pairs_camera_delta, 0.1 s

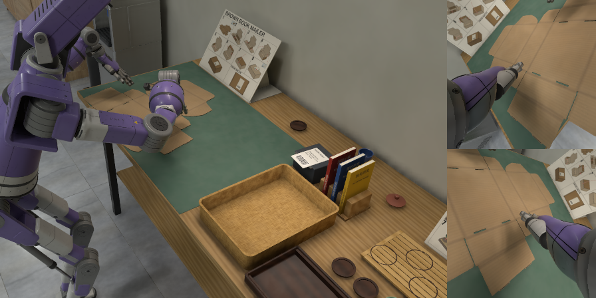R -203 -97 1806, -9 93 36, 19 -34 92, 30, tips 55 104 75, 27 143 97, 4 153 102, -18 145 97. L -503 -280 2028, -30 80 52, -92 -10 -38, 29, tips 56 -104 74, 27 -141 100, 5 -154 102, -18 -145 97. Base. Camera 1894, 4 -80 -60

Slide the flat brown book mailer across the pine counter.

R: position x=-1 y=+11 z=+8 grip=+1 index index_x=+0 index_y=+0 index_z=+0 middle middle_x=+0 middle_y=-1 middle_z=+1 ring ring_x=+0 ring_y=+0 ring_z=+0 | L: position x=-1 y=+11 z=+8 grip=-1 thumb thumb_x=+0 thumb_y=+0 thumb_z=+1 index index_x=+0 index_y=-2 index_z=-3 middle middle_x=+0 middle_y=+0 middle_z=+0 ring ring_x=+0 ring_y=+1 ring_z=+1
